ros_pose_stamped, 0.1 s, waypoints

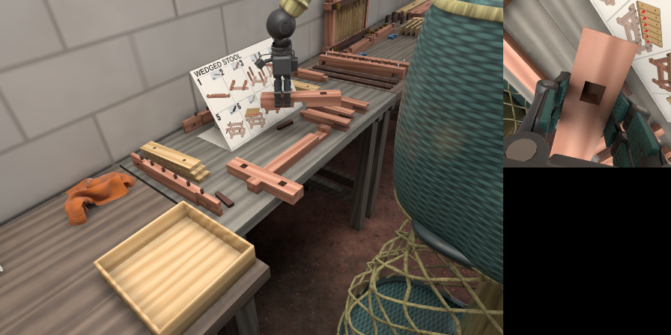R 617 -44 962, 1 1 -100, 61 -79 0, 50. Base. Camera -70 739 1438, 61 -54 -59, -71 -70 -10
pose: {position: {x: 0.6174, y: -0.0437, z: 0.9617}, orientation: {x: -0.946, y: -0.324, z: -0.009, w: 0.004}}
gripper: {position: 0.0498}
base: {forward: 0.0000, left: 0.0000, turn_left: 0.000}

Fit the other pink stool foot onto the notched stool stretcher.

pose: {position: {x: 0.5816, y: -0.0929, z: 0.8917}, orientation: {x: -0.997, y: -0.077, z: -0.005, w: 0.002}}
gripper: {position: 0.0399}
base: {forward: 0.0003, left: 0.0000, turn_left: 0.001}
